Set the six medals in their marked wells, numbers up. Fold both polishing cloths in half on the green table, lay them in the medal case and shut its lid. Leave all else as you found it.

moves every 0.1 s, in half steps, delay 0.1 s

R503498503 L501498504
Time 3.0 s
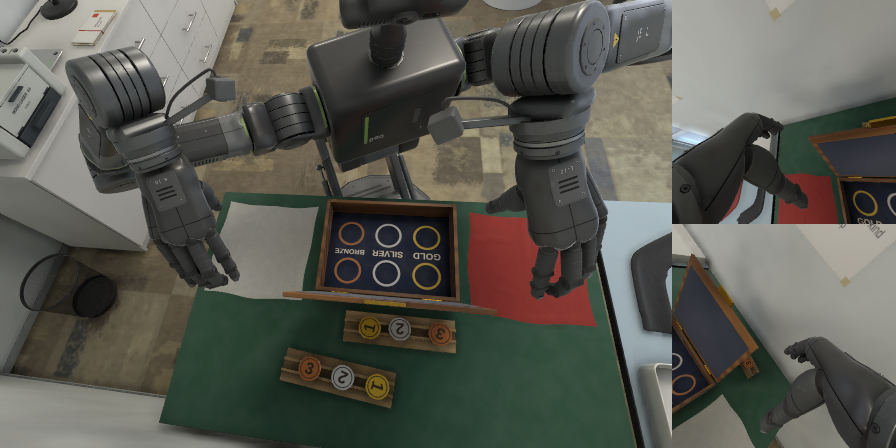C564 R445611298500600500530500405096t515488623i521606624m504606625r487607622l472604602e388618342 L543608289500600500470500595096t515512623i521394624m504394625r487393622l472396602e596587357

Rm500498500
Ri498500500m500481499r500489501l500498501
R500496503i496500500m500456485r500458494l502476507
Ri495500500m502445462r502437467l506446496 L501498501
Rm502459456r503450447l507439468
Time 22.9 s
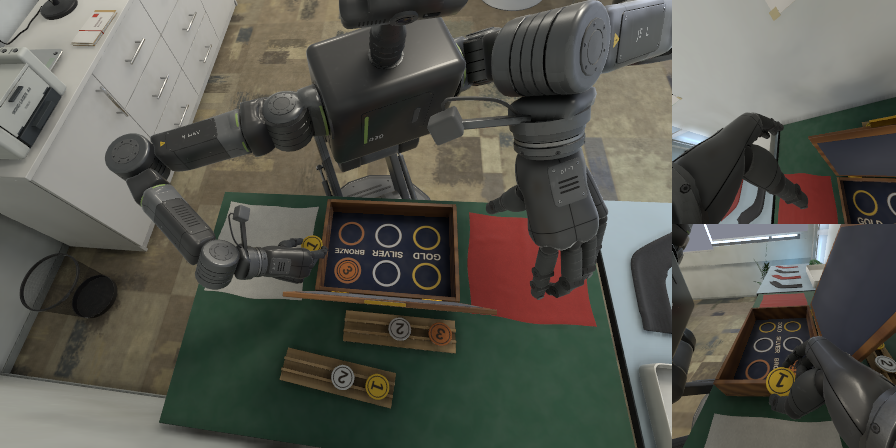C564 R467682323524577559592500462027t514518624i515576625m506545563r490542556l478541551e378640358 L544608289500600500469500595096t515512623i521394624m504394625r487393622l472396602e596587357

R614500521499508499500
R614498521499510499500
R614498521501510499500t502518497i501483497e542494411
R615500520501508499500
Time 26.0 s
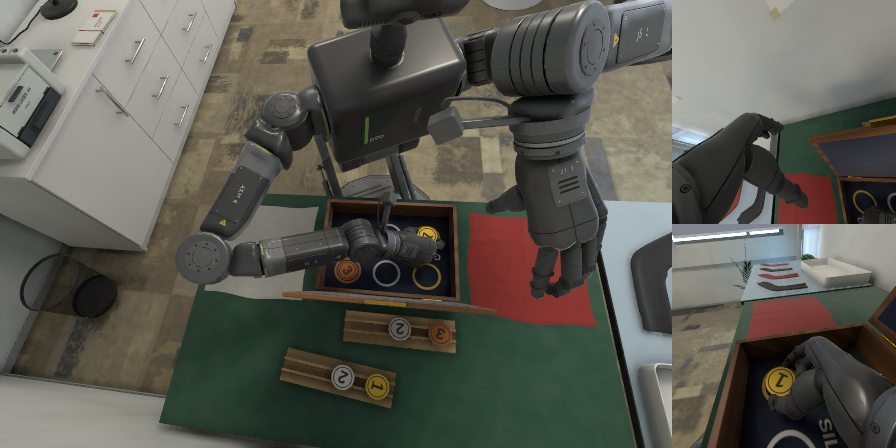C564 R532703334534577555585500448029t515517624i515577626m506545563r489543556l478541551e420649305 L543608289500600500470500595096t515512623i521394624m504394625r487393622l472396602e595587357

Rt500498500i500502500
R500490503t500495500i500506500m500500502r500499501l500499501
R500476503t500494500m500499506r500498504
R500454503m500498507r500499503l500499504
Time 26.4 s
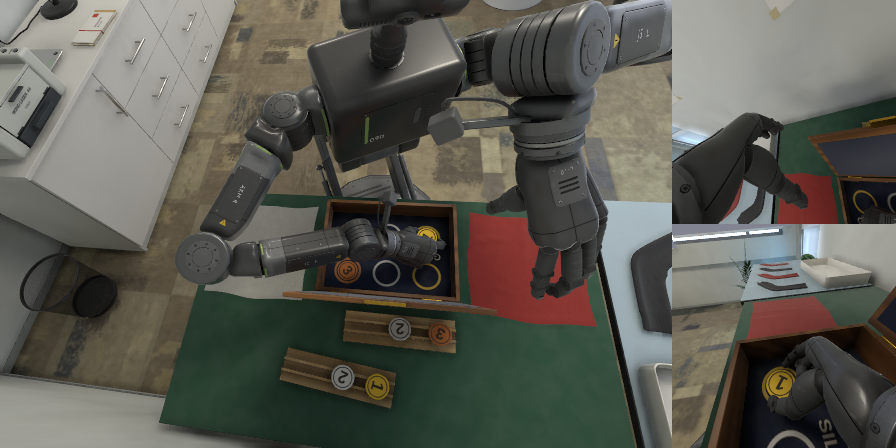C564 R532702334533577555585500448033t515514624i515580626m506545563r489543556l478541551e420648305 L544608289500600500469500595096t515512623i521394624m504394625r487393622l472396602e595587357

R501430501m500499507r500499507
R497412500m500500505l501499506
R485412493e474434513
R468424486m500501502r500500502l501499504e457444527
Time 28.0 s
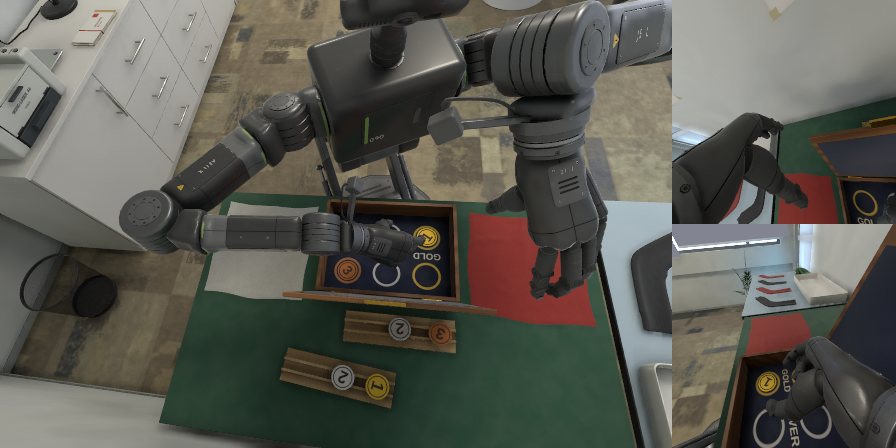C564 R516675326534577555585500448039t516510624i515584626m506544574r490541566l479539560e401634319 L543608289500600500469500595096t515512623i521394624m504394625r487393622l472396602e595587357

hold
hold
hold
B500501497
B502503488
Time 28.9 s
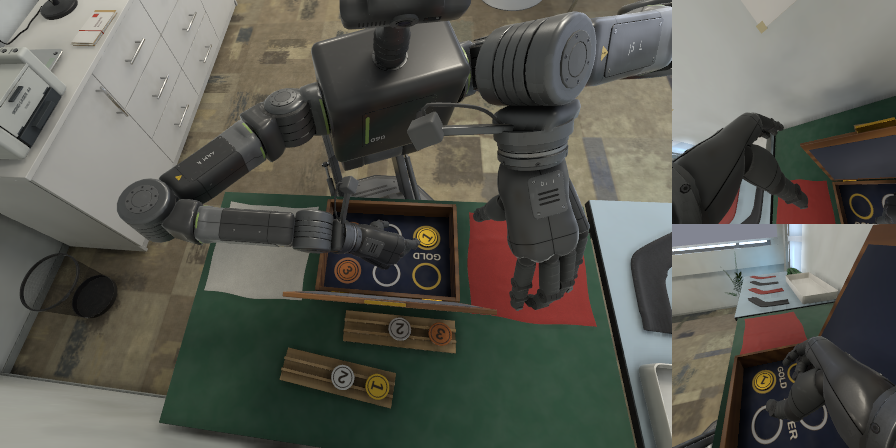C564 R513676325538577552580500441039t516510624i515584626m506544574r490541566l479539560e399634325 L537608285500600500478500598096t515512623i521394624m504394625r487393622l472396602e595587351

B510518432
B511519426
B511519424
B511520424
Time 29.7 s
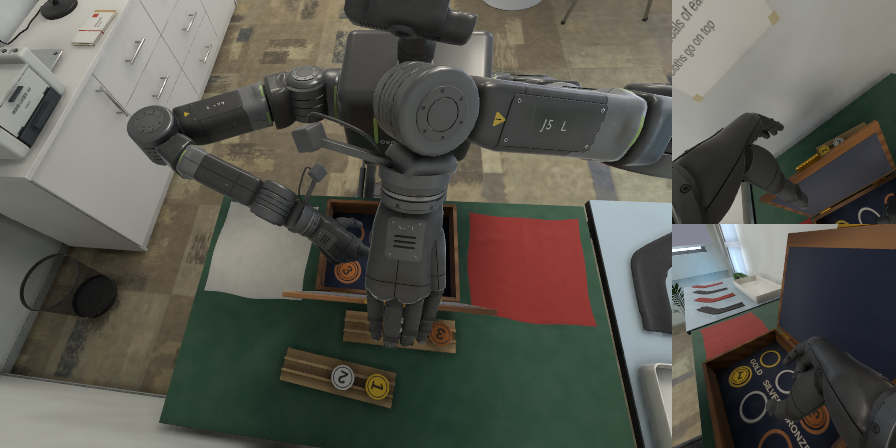C564 R495676323556577531549500413039t516510624i515584626m506544574r490541566l479539560e391634370 L501608277500600500520500598096t515512623i521394624m504394625r487393622l472396602e580587314

R500498503 B506511456
B504508469
B502505483
hold
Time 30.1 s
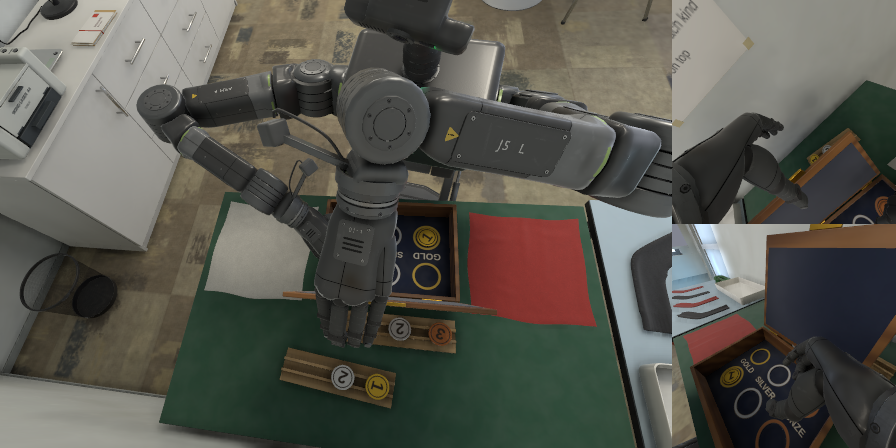C564 R490676324559577525538500408039t516510624i515584626m506544574r490541566l479539560e392634385 L490608278500600500531500595096t515512623i521394624m504394625r487393622l472396602e572587304

hold
hold
hold
hold
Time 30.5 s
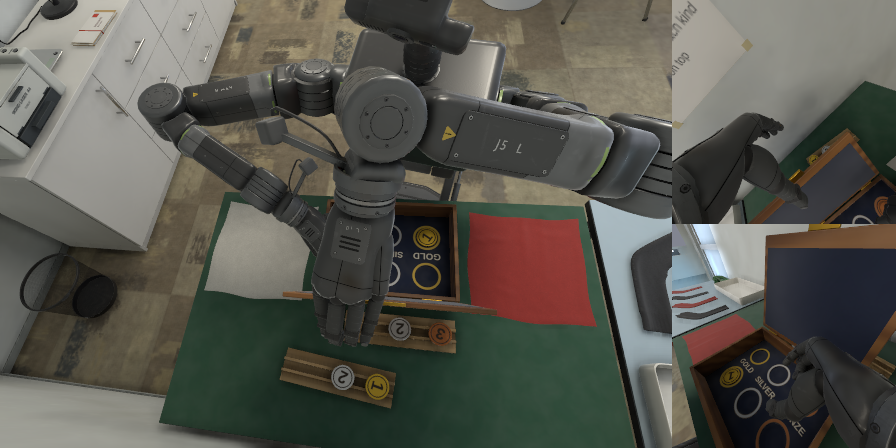C564 R490676324559577524538500408039t516510624i515584626m506544574r490541566l479539560e392634386 L489608278500600500531500595096t515512623i521394624m504394625r487393622l472396602e572587303

hold
R496498501494494503500
R489498500490488507500
R477500497484482510500
R472500496481478512500
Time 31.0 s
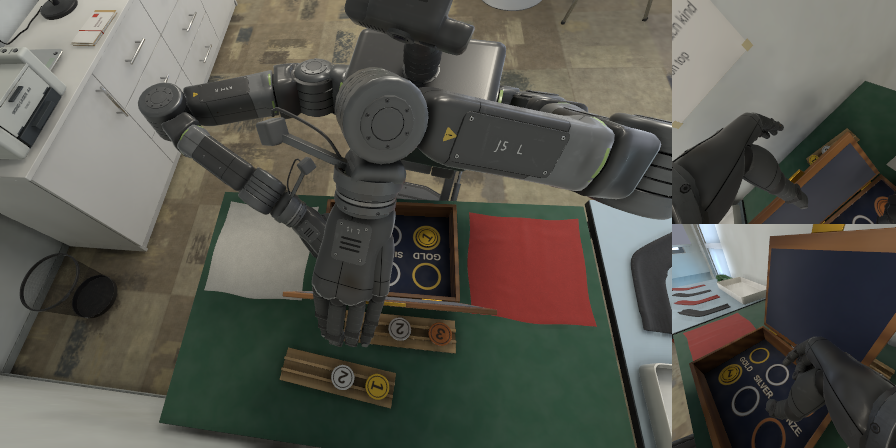C564 R488676324557579524542497409039t516510624i515584626m506544574r490541566l479539560e392635387 L490608278500600500531500595096t515512623i521394624m504394625r487393622l472396602e572587303

R469500496478474512500
R469500496477472514500
R466502496477472514500
R466502496477472514500
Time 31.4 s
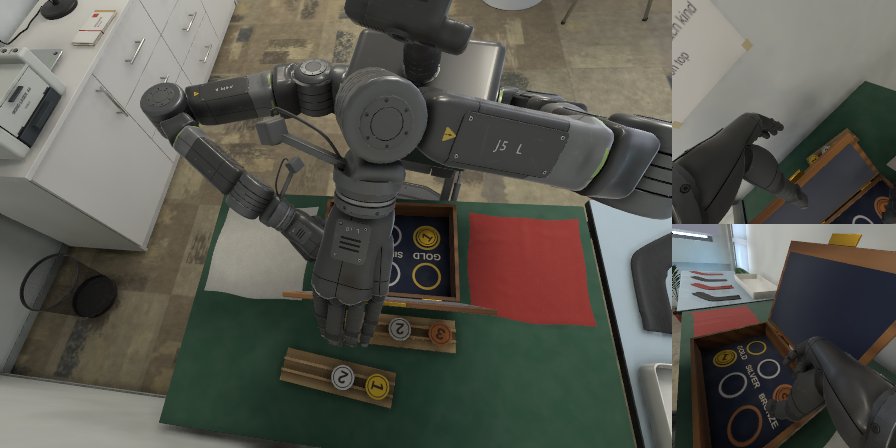C564 R481677323545587521558489419039t516510624i515584626m506544574r490541566l479539560e392637389 L490608278500600500531500595096t515512623i521394624m504394625r487393622l472396602e572587303

R468502498477472514500
R468502498477472516500
R468502498477474516500
R468500498477472514500
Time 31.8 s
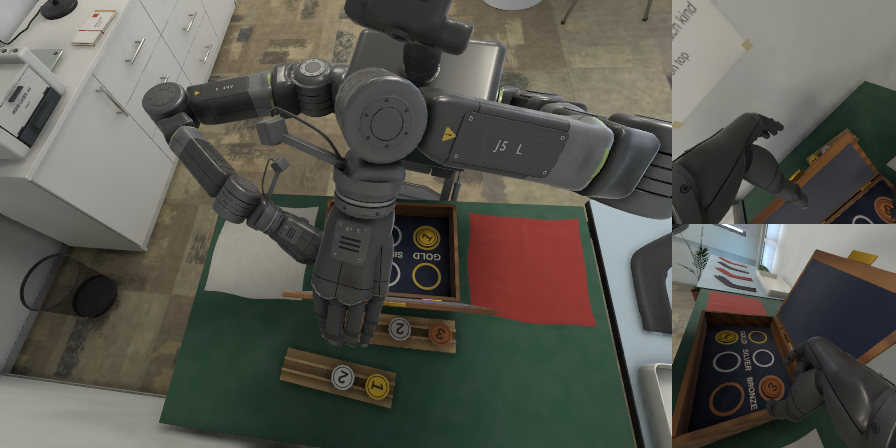C564 R473678322532594513574484435039t516510624i515584626m506544574r490541566l479539560e391638391 L490608278500600500531500595096t515512623i521394624m504394625r487393622l472396602e572587303

R468500498477472514500
R466502496477472514500
R468502498477474514500e500496508
R466504499477472514500
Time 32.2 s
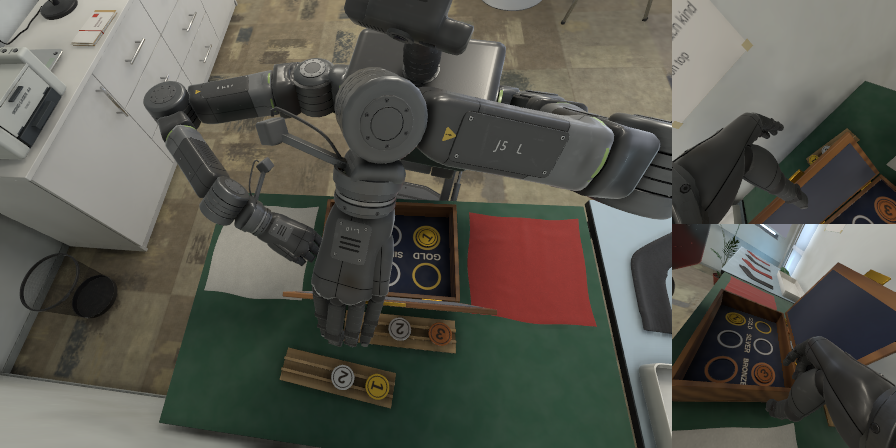C564 R465678321521598503587482454039t516510624i515584626m506544574r490541566l479539560e391639393 L490608278500600500531500595096t515512623i521394624m504394625r487393622l472396602e572587303

R466502499477472516500
R468502498477472516500
R466502496477472514500
R465504498477472514500
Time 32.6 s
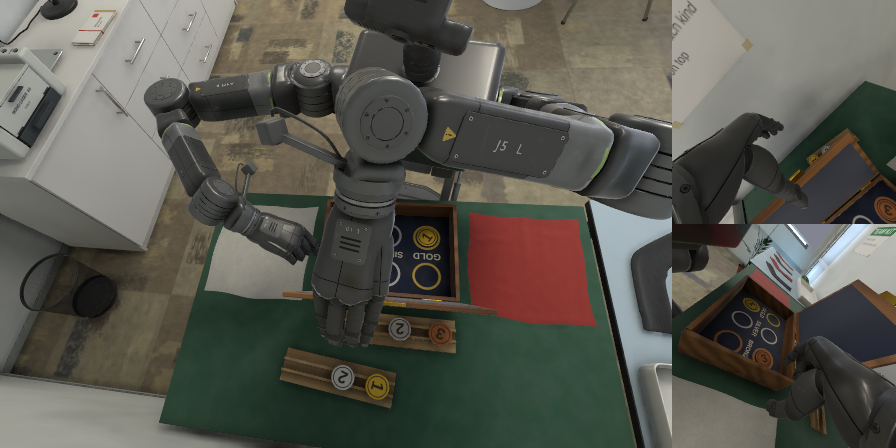C564 R457679320511599489596486475039t516510624i515584626m506544574r490541566l479539560e391639395 L490608278500600500531500595096t515512623i521394624m504394625r487393622l472396602e572587303

R466504493478472512500
R468504486478472512500
R470506474481470512500
R470508460483468511500
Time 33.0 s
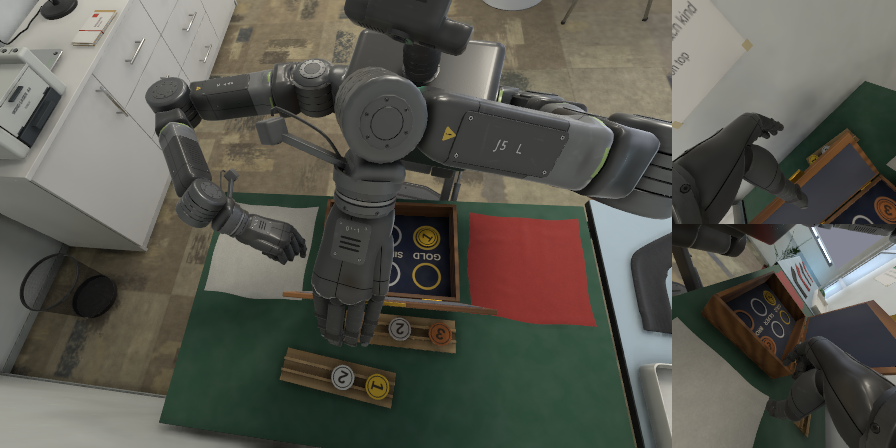C564 R449681317507597475600492497039t516510624i515584626m506544574r490541566l479539560e391640396 L490608278500600500531500595096t515512623i521394624m504394625r487393622l472396602e572587303

R475510441487466507500e507500441
R478512424491464505500
R484512408496464504500
R488514398499464501500
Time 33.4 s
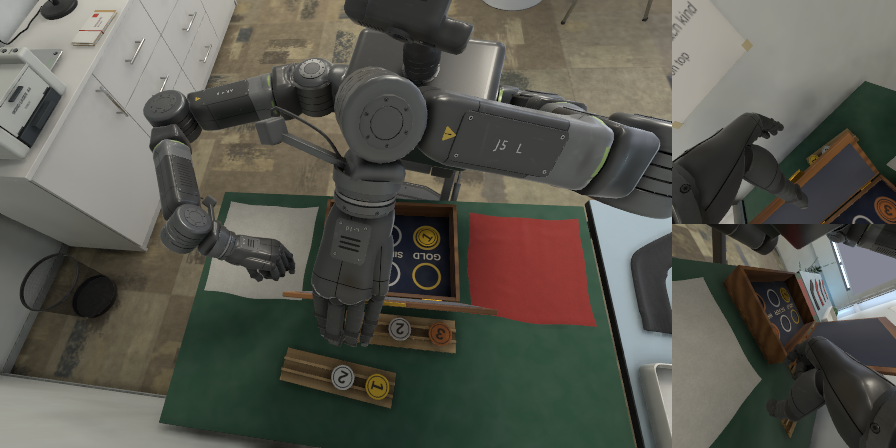C564 R443683305509594468598499522039t516510624i515584626m506544574r490541566l479539560e392640384 L490608278500600500531500595096t515512623i521394624m504394625r487393622l472396602e572587303

R498514394499466501500e551506371
R511514396499468501500e564502376
R535512400497474503500e575502382
R560512410499482501500e582504392
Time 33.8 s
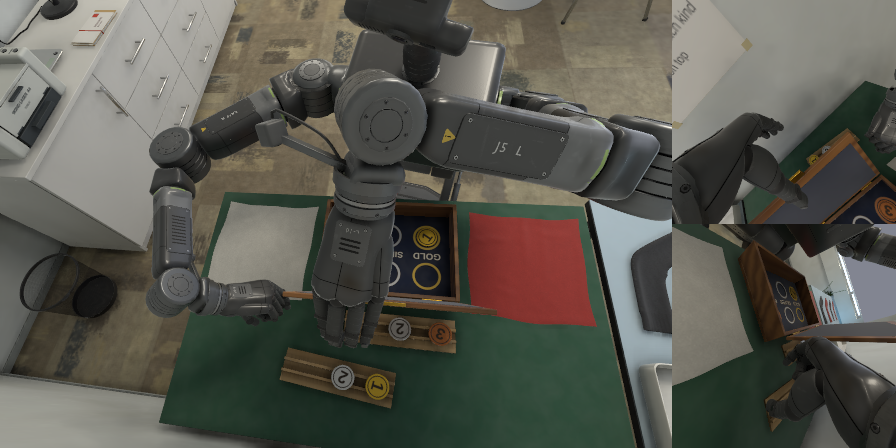C564 R442687284516594470589499546039t516510624i515584626m506544574r490541566l479539560e402642358 L490608278500600500531500595096t515512623i521394624m504394625r487393622l472396602e572587303

R578512426499490501500e579504411
R589512434499494501500e578506426
R595508443e575504437
R597510449e576506444
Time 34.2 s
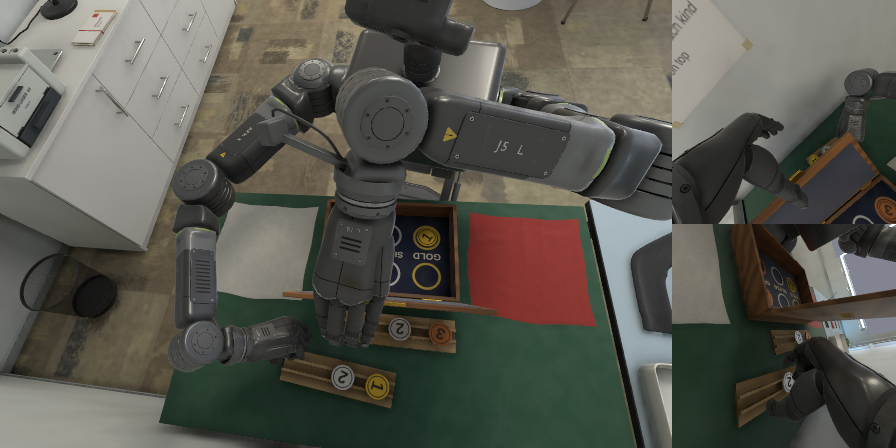C564 R457690267519594472584499554039t516510624i515584626m506544574r490541566l479539560e419643339 L490608278500600500531500595096t515512623i521394624m504394625r487393622l472396602e572587303

R585514458e569508454
R570518466
R543528478
R523530489
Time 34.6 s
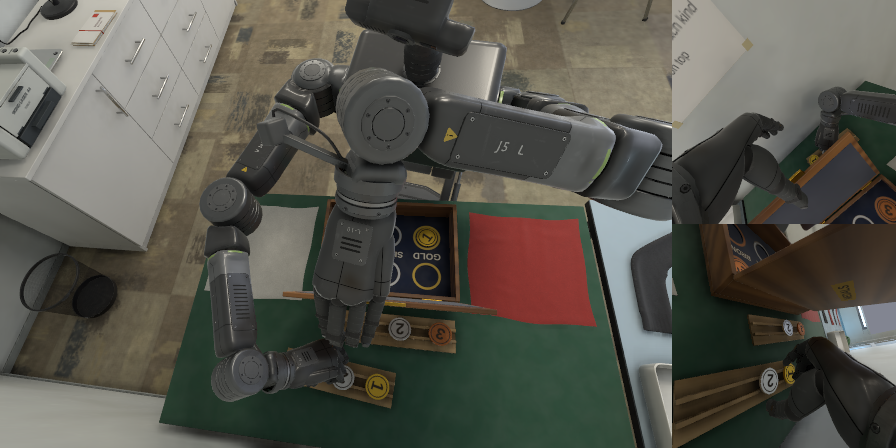C564 R475693257519594472584500555039t515510624i515584626m506544574r490541566l479539560e433644329 L490608278500600500531500595096t515512623i521394624m504394625r487393622l472396602e572587303

R507522499
hold
hold
hold
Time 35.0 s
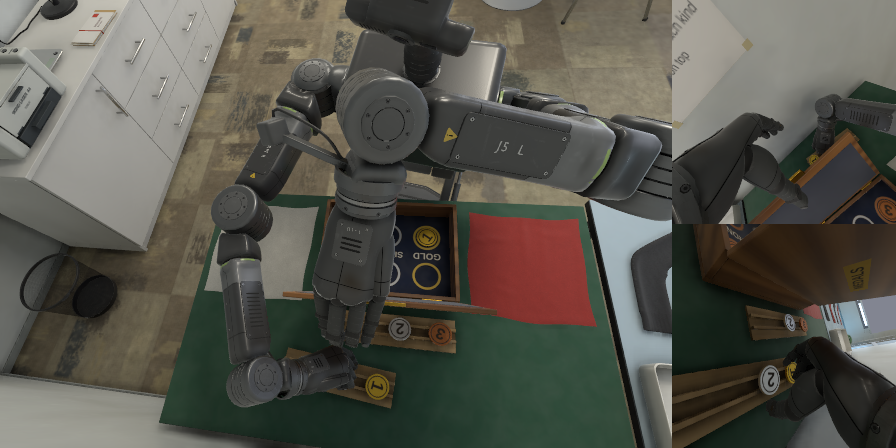C564 R478698255519594472584500555039t515510624i515584626m506544574r490541566l479539560e436647327 L490608278500600500531500595096t515512623i521394624m504394625r487393622l472396602e572587303

hold
hold
R500496503
hold
R500496503
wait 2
R504512502
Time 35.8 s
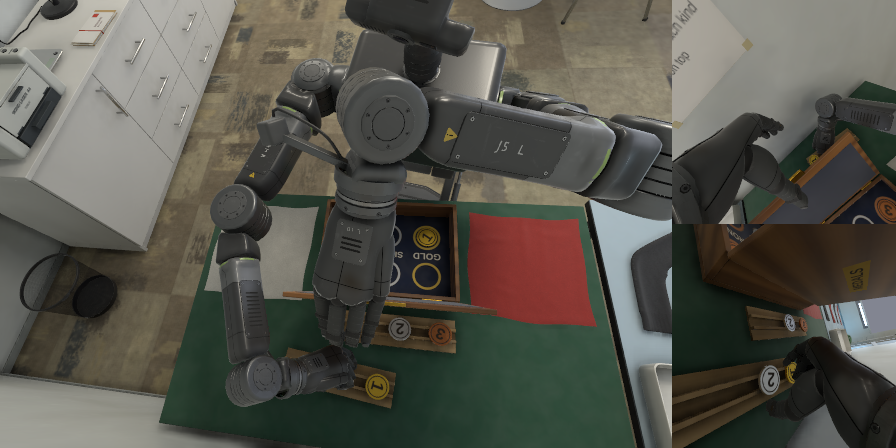C564 R477698255519594471584500555039t515510624i515584626m506544574r490541566l479539560e436647327 L490608278500600500531500595096t515512623i521394624m504394625r487393622l472396602e572587303

R508528500
R507534502
R504524502
R503514503
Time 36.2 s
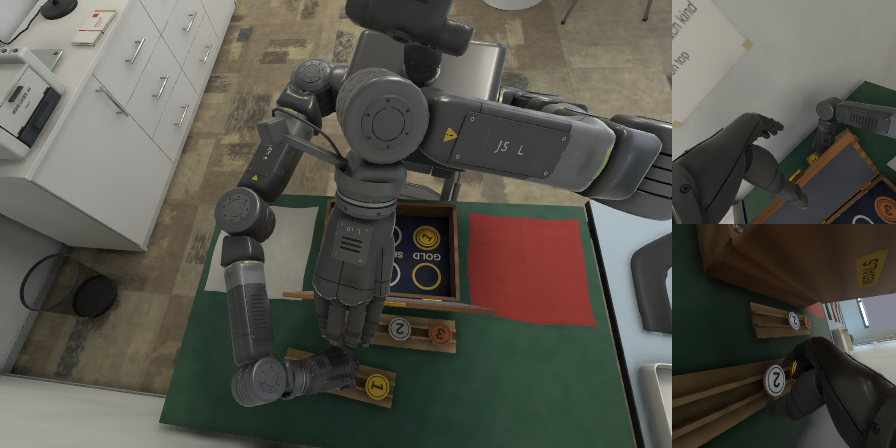C564 R478703255519594472584500554039t515510624i515584626m506544574r490541566l479539560e437650327 L490608278500600500531500595096t515512623i521394624m504394625r487393622l472396602e572587303

hold
hold
hold
Rt500506500i500495500
Rt500511500i500490500
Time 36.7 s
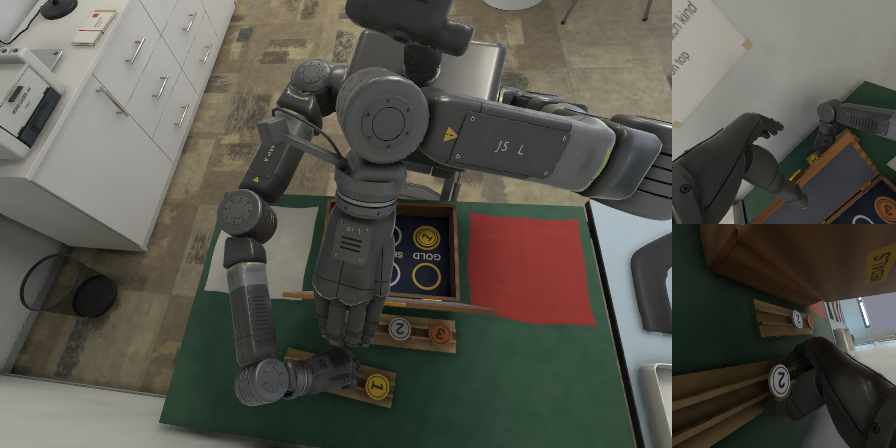C564 R478705255519594471584500555039t515510624i515584626m506544574r490541566l479539560e438651327 L490608278500600500531500595096t515512623i521394624m504394625r487393622l472396602e572587303

Rt500512500i500489500
Rt500503500i501497500r500500499
Rt500507499i501492499m500500498r500500497l500501498
Rt501514497i502485497m500500497l501500497
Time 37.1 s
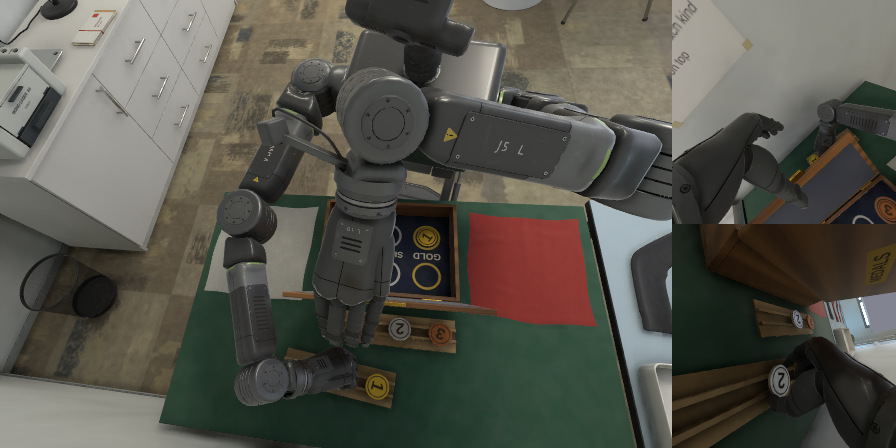C564 R478705255519594471584500555029t515517625i515578626m506544574r490541566l479539560e438651327 L490608278500600500531500595096t515512623i521394624m504394625r487393622l472396602e572587303

Rt501515497i501485497m500500497r500500497l501501497
Rt501518496i501482496m500500497r500500497l501501497
Rm500500497
Rt501518497m500500497r500500497l500500498
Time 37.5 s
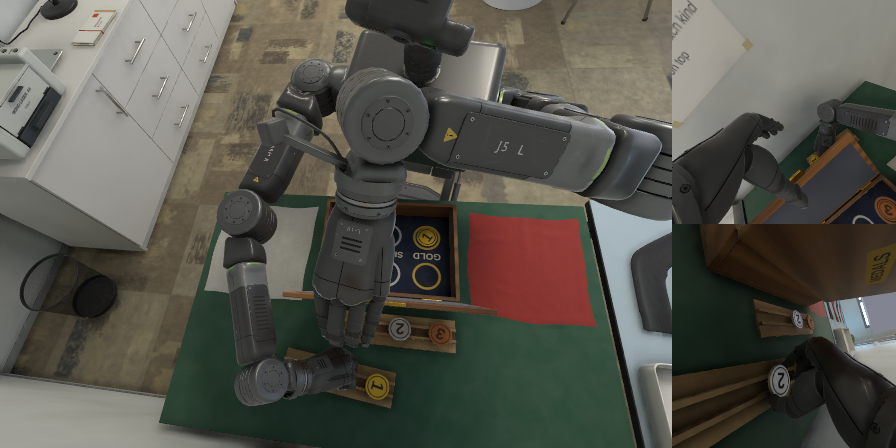C564 R478705255519594472584500555027t515518624i515576625m506544570r490541562l479540556e438651327 L490608278500600500531500595096t515512623i521394624m504394625r487393622l472396602e572587303

Rm500500497l500500498
R500484503m500500497r500501497l500500498
R500464503
R490450507m500500497r500501497l500501498e487470504
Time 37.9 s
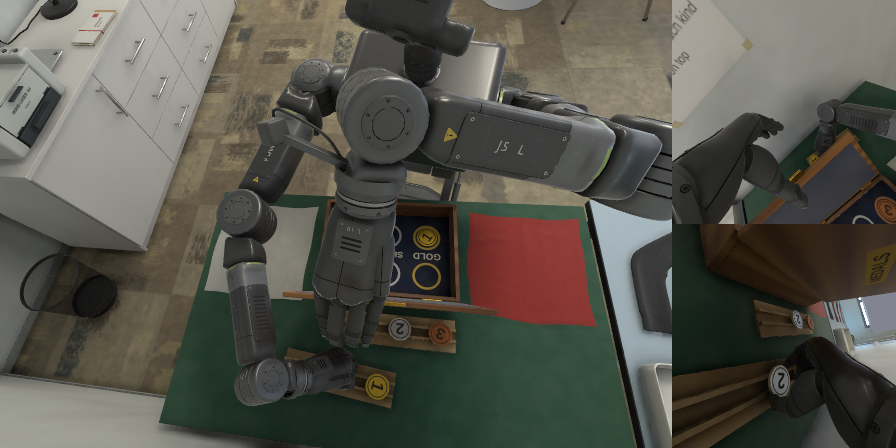C564 R478704255519594472584500555027t515517624i514576625m506544566r490541559l479540553e437650327 L490608278500600500531500595096t515512623i521394624m504394625r487393622l472396602e572587303

R474450516
R448458530
R425470543m500501499r500501499l500501499
R407474550
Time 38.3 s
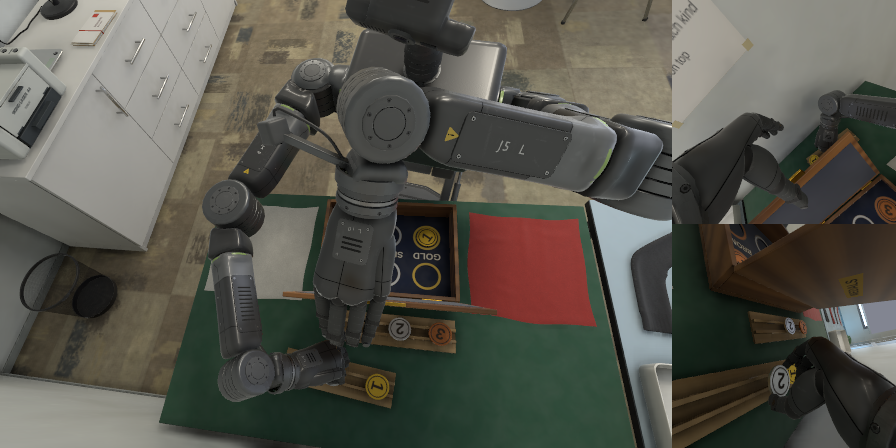C564 R473695258519594471584500555027t515518624i514576625m506544564r490542557l478541551e431645330 L490608278500600500531500595096t515512623i521394624m504394625r487393622l472396602e572587303

R401476555500502500500e428488555
R406476564500504500500e426486565
R416474574500508500500e423488579
R433476586501514501500e424492591
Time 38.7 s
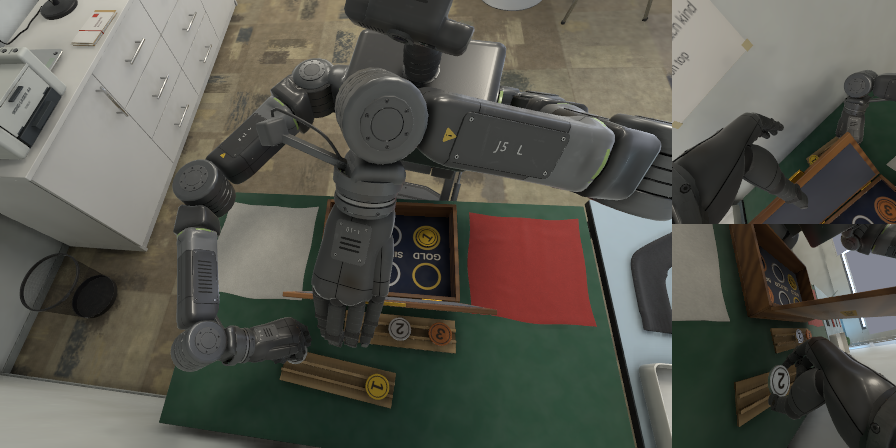C564 R453690269518594471585500553028t515517624i514576625m506545563r490542556l478542551e415643343 L490608278500600500531500595096t515512623i521394624m504394625r487393622l472396602e572587303

R454474599501522501500e424492608
R477476607500528500500e431492618
R501478612500534500500e442494627
R523480611501536499500e456492622
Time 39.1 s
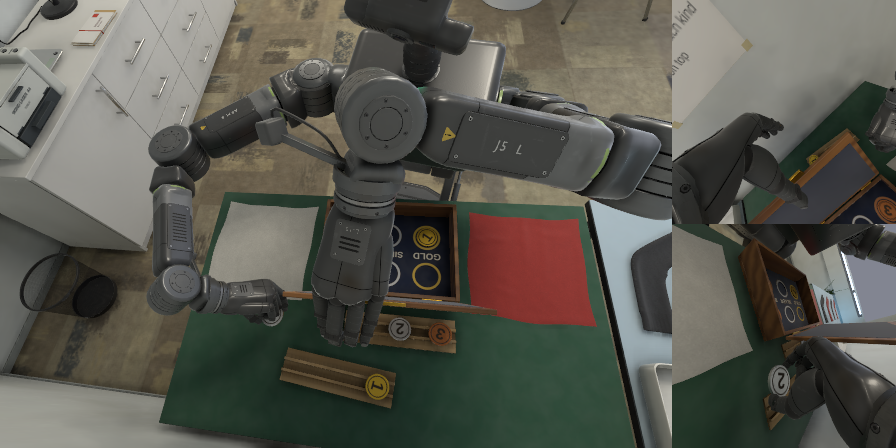C564 R442685289513594468592501540028t515517624i514576625m506545563r490542556l478542551e398641366 L489608278500600500531500595096t515512623i521394624m504394625r487393622l472396602e572587303

R543480609501538499500e469492615
R564486591501536499500e484492584
R589488567500530500500
R608494541500526500500
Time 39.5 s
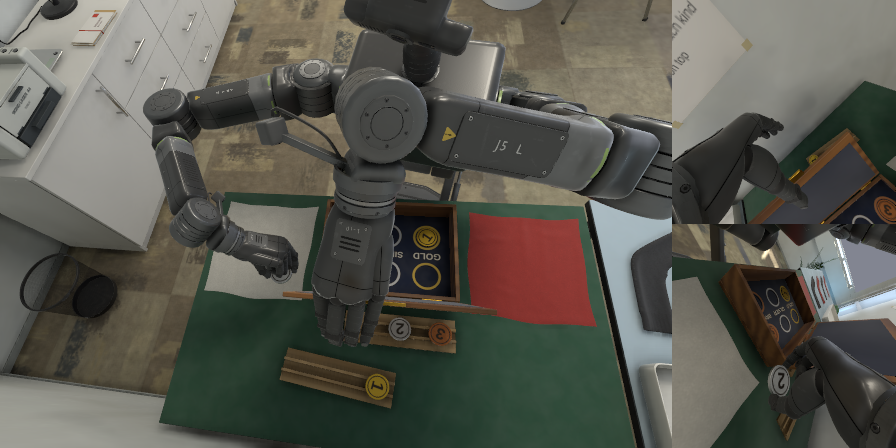C564 R449682311504594466599501514028t515517624i514576625m506545563r490542556l478542551e391639389 L490608278500600500531500595096t515512623i521394624m504394625r487393622l472396602e572587303

R614498518501520499500
R616498503501516499500e513482430
R618498496501514499500
R619498495500514500500
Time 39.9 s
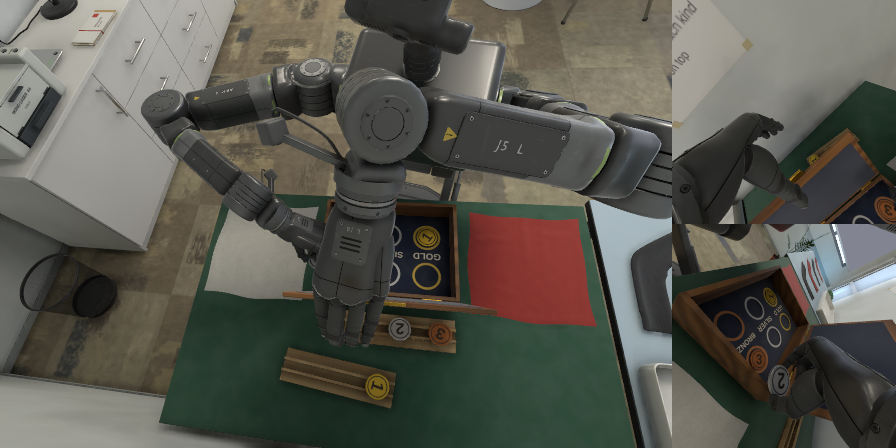C564 R472682315499594466600501498028t515517624i514576625m506545563r490542556l478542551e393637383 L490608278500600500531500595096t515512623i521394624m504394625r487393622l472396602e572587303

R619500495499514499500
R610504494499512499500t500518497r500501500
R599512494499512499500e556492402
R572532495500510500500e546508426
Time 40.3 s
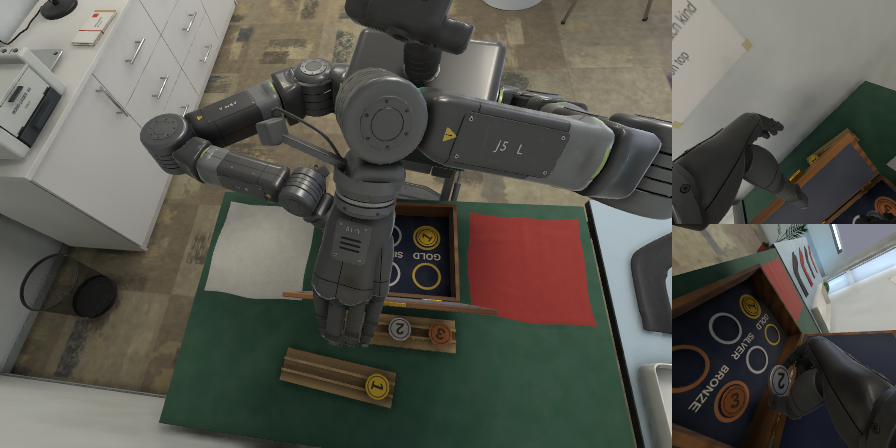C564 R495682314496594466599501489028t515517624i514576625m506545563r490543556l478542551e402633360 L490608278500600500531500595096t515512623i521394624m504394625r487393622l472396602e572587303

R542556498e531534454
R520566501e515548478
R507560502e502544493
R501538501
